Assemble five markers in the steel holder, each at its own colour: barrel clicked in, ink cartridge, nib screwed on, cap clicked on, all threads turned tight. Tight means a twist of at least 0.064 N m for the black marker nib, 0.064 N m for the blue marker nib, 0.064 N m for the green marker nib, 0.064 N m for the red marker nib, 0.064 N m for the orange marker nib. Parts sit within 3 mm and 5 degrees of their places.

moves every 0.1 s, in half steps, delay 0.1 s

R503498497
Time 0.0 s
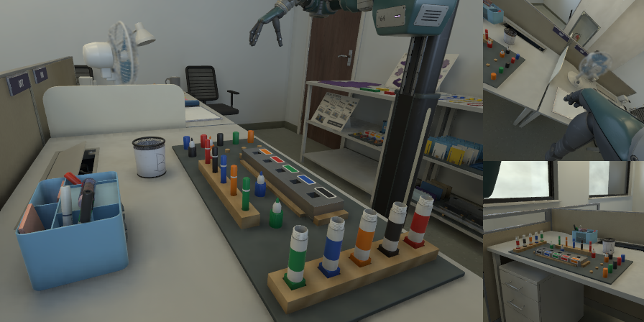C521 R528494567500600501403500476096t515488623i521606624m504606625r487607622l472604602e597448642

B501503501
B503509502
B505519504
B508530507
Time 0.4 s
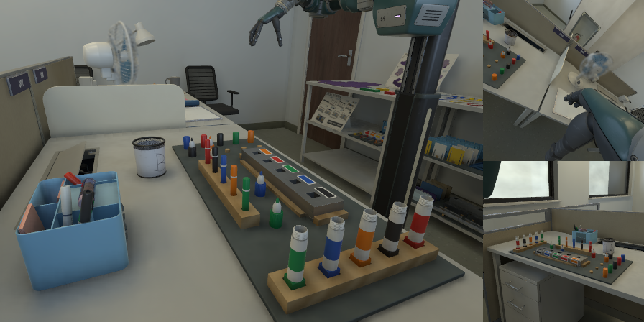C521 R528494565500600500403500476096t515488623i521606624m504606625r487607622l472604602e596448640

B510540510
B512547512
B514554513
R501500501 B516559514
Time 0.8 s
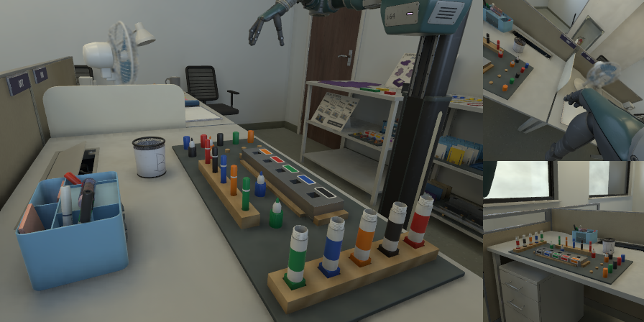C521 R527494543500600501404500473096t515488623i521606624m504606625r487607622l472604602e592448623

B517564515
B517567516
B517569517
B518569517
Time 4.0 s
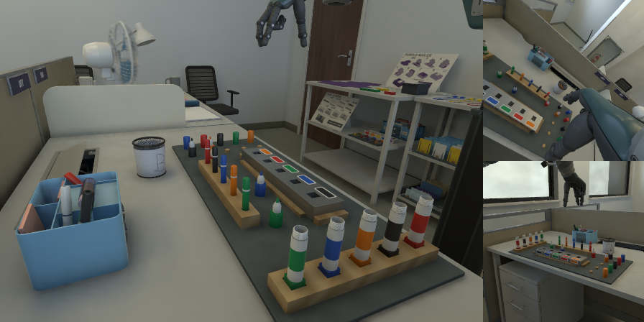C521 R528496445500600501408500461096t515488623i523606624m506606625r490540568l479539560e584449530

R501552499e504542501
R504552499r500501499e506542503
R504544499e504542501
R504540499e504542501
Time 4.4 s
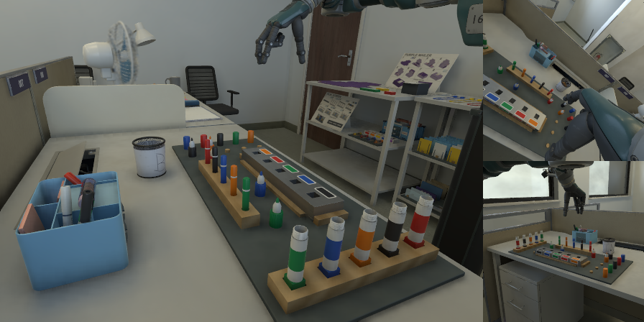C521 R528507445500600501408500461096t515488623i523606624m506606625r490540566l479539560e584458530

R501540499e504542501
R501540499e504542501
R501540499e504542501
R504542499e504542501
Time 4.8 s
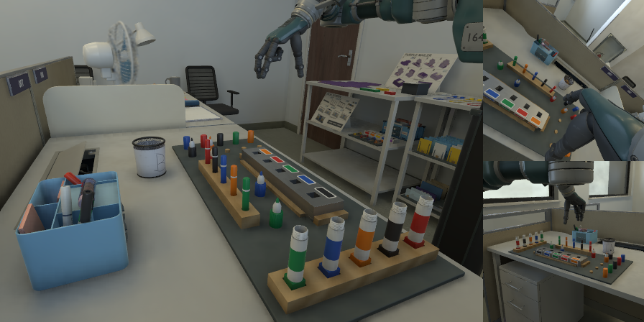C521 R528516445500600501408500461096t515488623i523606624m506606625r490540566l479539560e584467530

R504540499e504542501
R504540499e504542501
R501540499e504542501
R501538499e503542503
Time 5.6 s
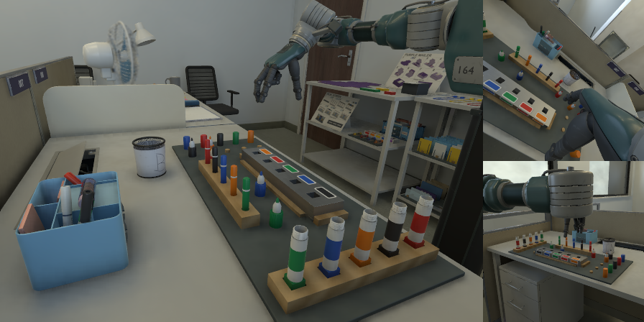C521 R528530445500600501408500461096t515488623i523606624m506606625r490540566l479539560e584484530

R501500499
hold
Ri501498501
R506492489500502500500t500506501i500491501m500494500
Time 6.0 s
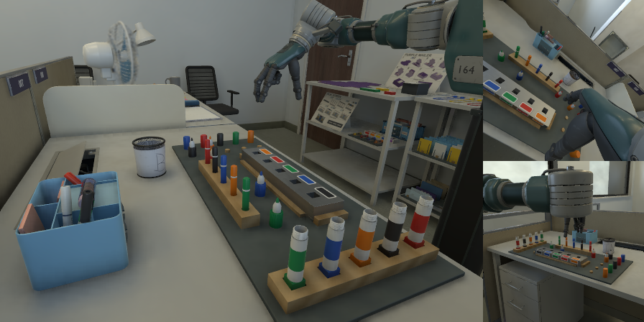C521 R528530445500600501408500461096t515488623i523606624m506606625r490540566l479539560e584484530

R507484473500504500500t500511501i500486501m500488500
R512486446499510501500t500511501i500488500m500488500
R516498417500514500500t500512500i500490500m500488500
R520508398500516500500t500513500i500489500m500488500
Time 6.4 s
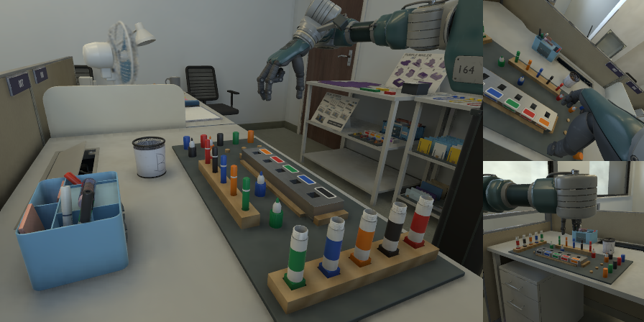C521 R530527437500600500406500465078t515499624i523591625m506594625r490540566l479539560e578485526

R520512393500518500500t500512500i500489500m500488500
R522512394500520500500t500513500i500489500m500488500e406522391
R523512393500518500500t500511500i500490500m500488500e414518376
R522510394500518500500t500509500i500495500m500495500e427514375
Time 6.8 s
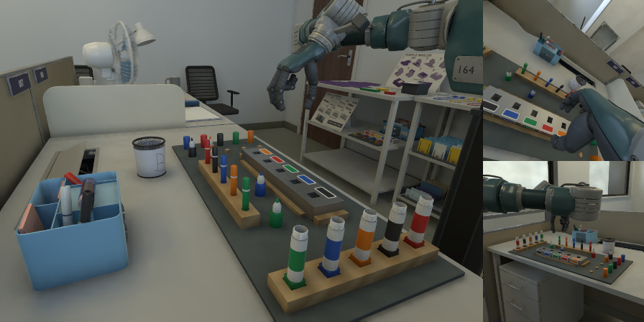C521 R533530415500600500402500478049t515514624i523577626m506579625r490540566l479539560e557491506

R522512394500518500500t500502500i500497500m500495500e441520367
R522510394501518501500t500502500e453512364
R523512393500518500500t500502499i500497499m500497499e463484368
R522510394500518500500t501511498i500493499m500494498r500500498l500501498e472454373
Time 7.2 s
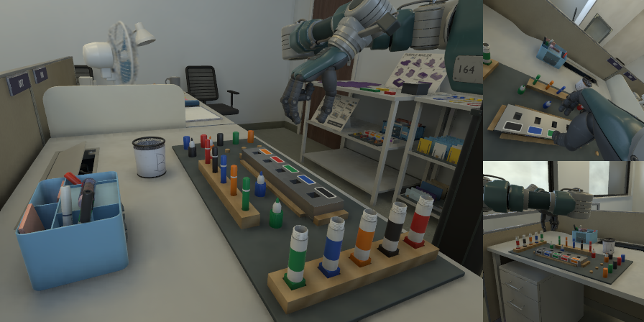C521 R537532393500600500400500491038t515520624i523573626m506573625r490540566l479539560e544494478

R520510395500518500500t500502500i500498500m500499500r500499500l501500500e484442375
R520510395500518500500t500508499i500497500m500496500r500500498l500500499
R522510397499518501500t499495501i500504500m500503501r500500501l500500501
R522512397500518500500
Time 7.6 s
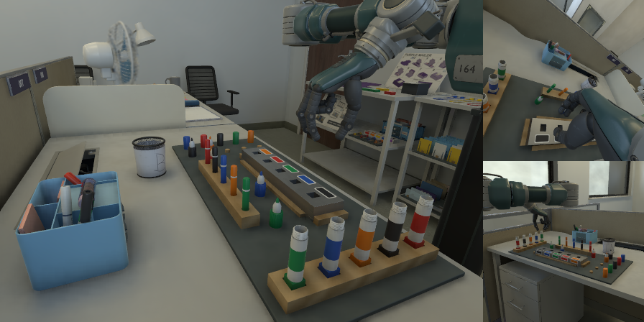C521 R540535371501600500400501504027t515527623i523569625m506569625r490540565l479539559e540485451

R520512395501518501500
R520512395499518501500
R522510397499518501500
R520510401499518501500
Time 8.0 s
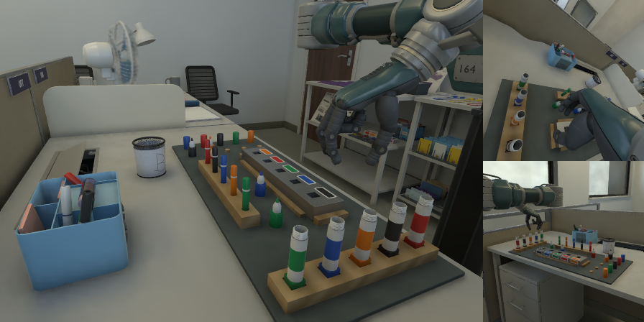C521 R544537349500600500402500518036t515521624i523572625m506572625r490540566l478539559e545487426

R519510411499516501500
R515512435499512501500
R509514463
R504514484
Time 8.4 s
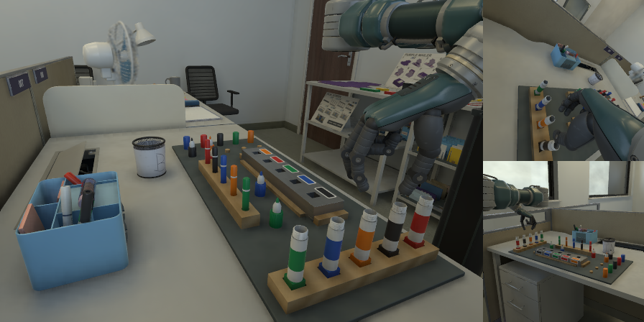C521 R547540333500600501404500528036t515521624i523572625m506572625r490540566l478539559e555488407

R501510496e503458492
hold
R500498503500502500500
hold
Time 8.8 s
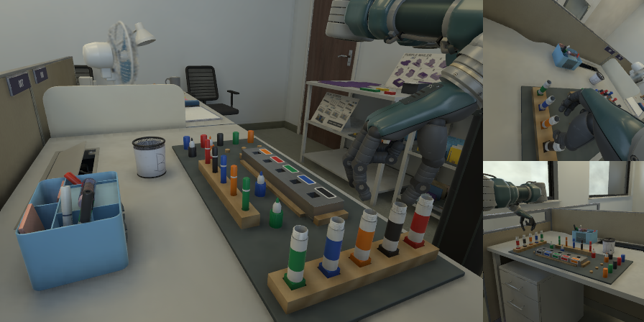C521 R547542331500600500404500528036t515521624i523572625m506572625r490540566l478539559e556482404

hold
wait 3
R503498503
hold
hold
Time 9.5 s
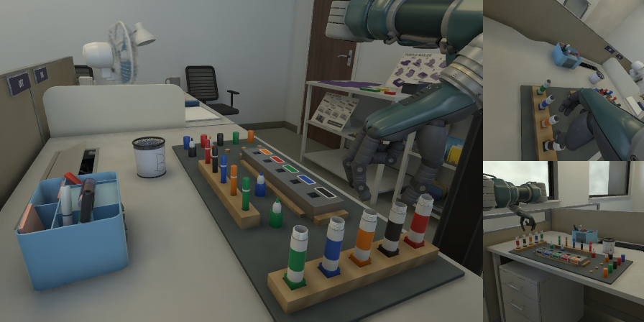C521 R547542332500600500404500528036t515521624i523572625m506572625r490540566l478539559e556483405

R501498501
R497492500
R493488501
R490498501499500501500
R490512501
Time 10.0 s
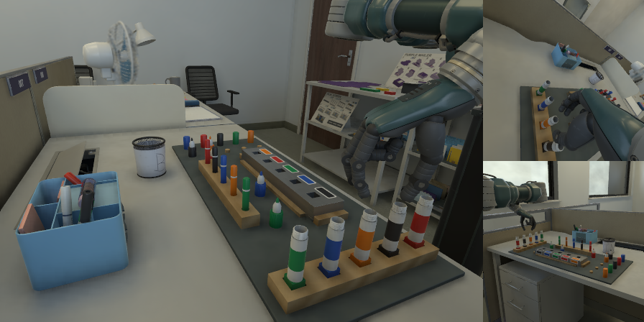C521 R546541332500600500404500528036t515521624i523572625m506572625r490540566l478539559e556482405

R494518500
R499512501
R501506501
hold
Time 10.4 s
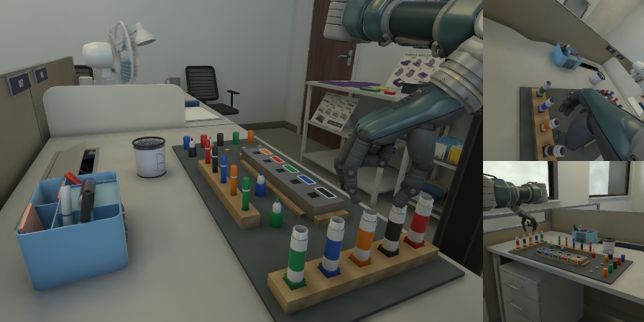C521 R545543332500600500404500528036t515521624i523572625m506572625r490540566l478539559e556483405

R503502500
R503500500
hold
hold
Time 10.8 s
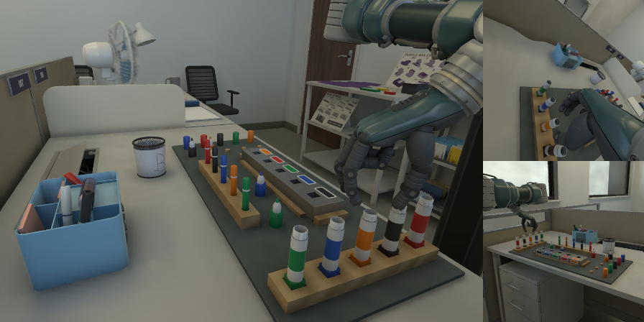C521 R545544332500600500404500528036t515521624i523572625m506572625r490540566l478539559e556484405

R501504501
R501512499
R501520499
R501524499499500499500e500528503
R501526501e500536500
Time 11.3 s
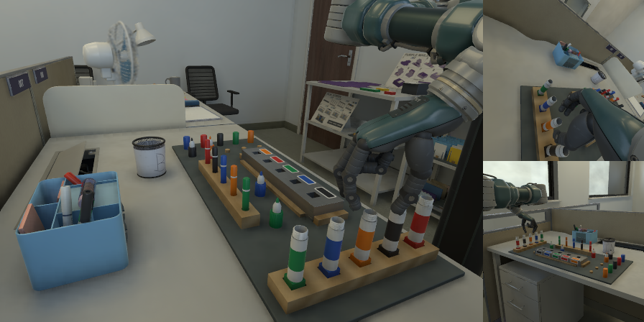C521 R545546332500600500404500528036t515521624i523572625m506572625r490540566l478539559e556485405

R501526501e501534501
R503520500
R503516500
hold
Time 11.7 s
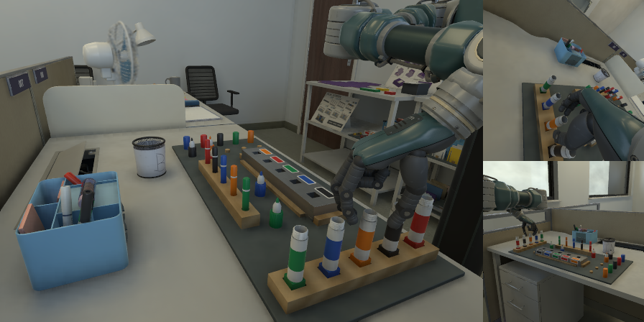C521 R545551332500600499404501528036t515521624i523572625m506572625r490540566l478539559e556491405

hold
hold
Rt501509500i498496500m498495500
Rt501510500i499495500m498492498
Rt501510500i499492499m498491497
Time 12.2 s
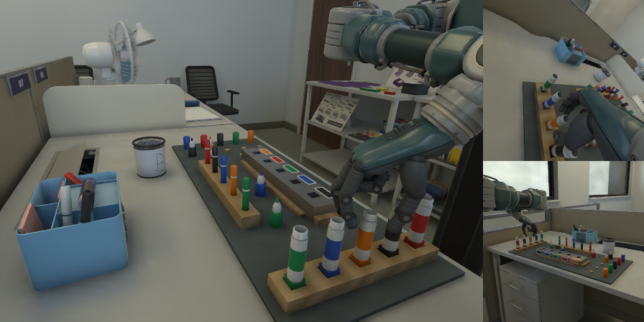C521 R545553332500600499404500528033t515523624i523572625m505571625r490540566l478539559e556491405

Rt501511499i500492498m500491496
Rt502511499i500492498m500492497
Rt502512498i499493498m500493498
Rt501513497i499493498m500493498
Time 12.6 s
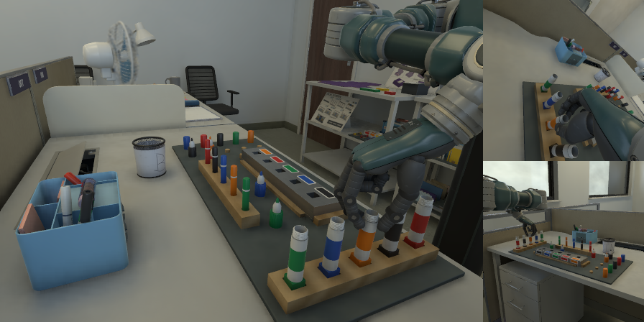C521 R545552332500600499404501528012t516534624i522563624m504561622r490540566l478539559e556491405

Rt500516496i499494499m501493498
Rt500518495
Rt499518494
Rt498519494
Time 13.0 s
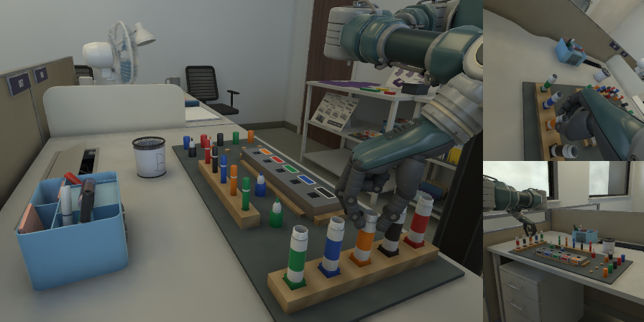C521 R545552332500600499404501528010t517536625i522563624m504561623r490540566l478539559e556491405

hold
R501498501
R503478500
R500456506
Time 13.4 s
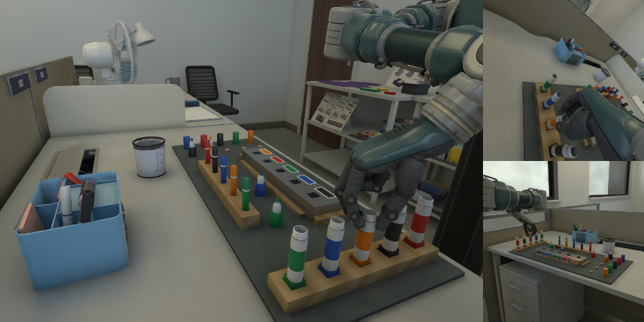C521 R545552332500600499404501528010t515537625i522563625m504562623r490540566l478539559e556491405

R493446530
R483450559
R474468585500498500500
R471486599
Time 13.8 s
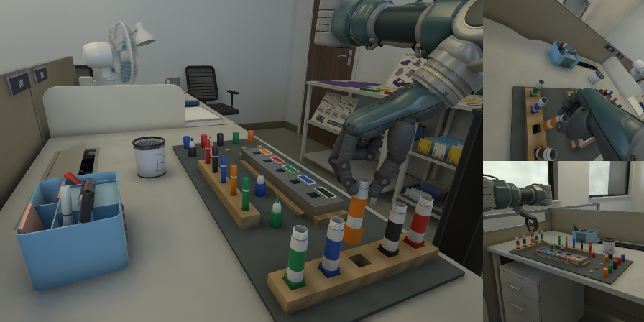C521 R542542340500600499404500528010t515537625i522563625m504562624r490540566l478539559e552486411

R470498603
R470498603
R471498602
R471498602503500500500e483444593
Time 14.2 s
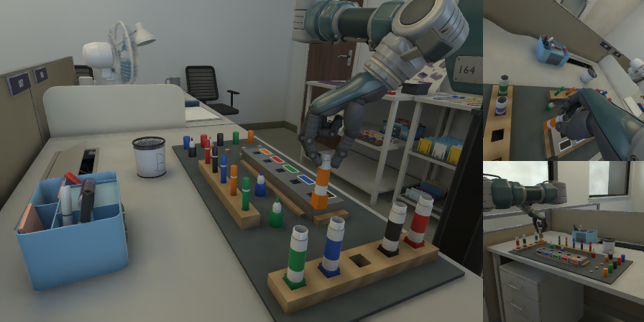C521 R536541361500600499404500527010t515537625i522563625m504562624r490540566l478539559e543483432

R470500600e490442592
R470496600
R471500602501498499500
R470498603
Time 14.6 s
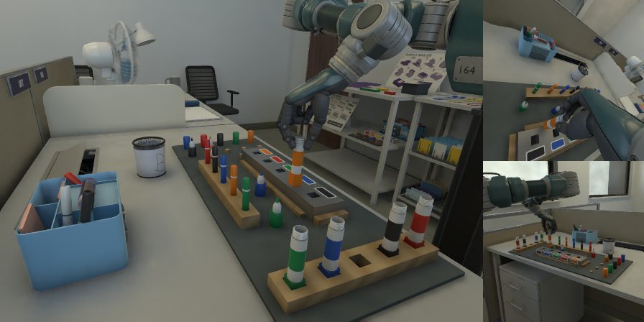C521 R530541383500600499404500527010t515537625i522563625m504562624r490540566l478539559e540475452

R471498602
R471498602
R470498600
R470498600
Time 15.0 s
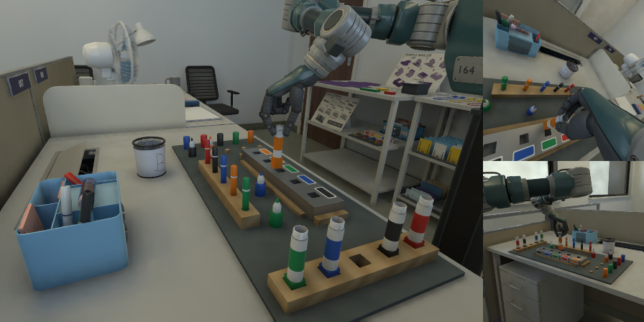C521 R523541404501600500404501526010t515537625i522563625m504562624r490540566l478539559e543475475

R471498602
R473498600
R474496590501498501500
R478498578
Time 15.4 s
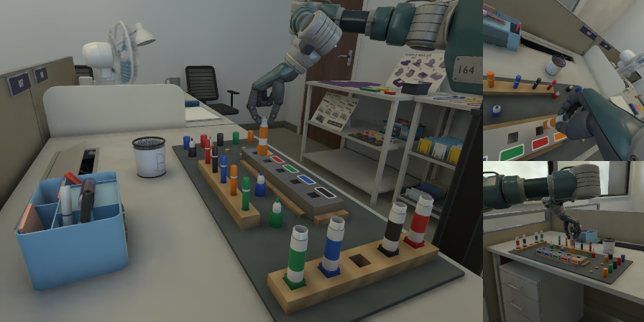C521 R517541426501600500403501526010t515537625i522563625m504562624r490540566l478539559e551476497

R486506554
R493512530
R499512510500500500500
R500508500
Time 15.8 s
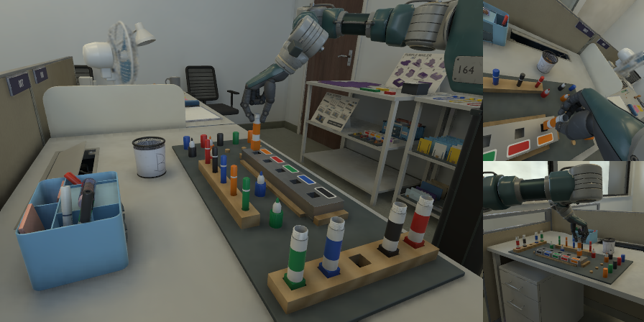C521 R514542436500600500403500525010t515537625i522563625m504562624r490540566l478539559e558478507

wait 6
R503498500
hold
hold
hold
hold
hold
R503498497
hold
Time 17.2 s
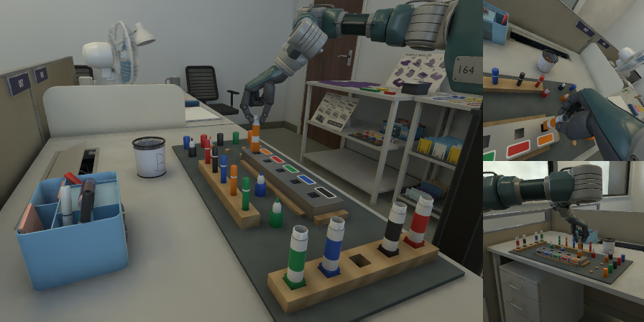C521 R514543436500600500403500525010t515537625i522563625m504562624r490540566l478539559e558478508

R503498497
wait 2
R504500499499496499500
R506502497499492499500
R506502497499492499500
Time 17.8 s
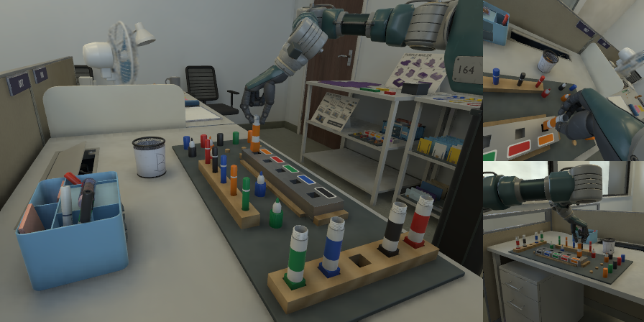C521 R514543435501600500403501524010t515537625i522563625m504562624r490540566l478539559e558478508

R506502497501494499500
R506502497
R504504499500498500500
R503506500
